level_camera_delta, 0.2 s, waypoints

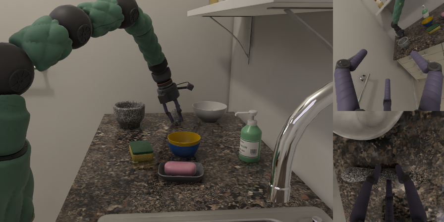R 48 383 1202, 34 94 8, 53 -12 -84, 40. L -631 81 1069, 94 14 33, 30 20 -93, 102. Camera 410, 0 28 96, 100 0 0

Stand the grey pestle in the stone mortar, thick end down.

R500491500500500500486 L500500500500500500500
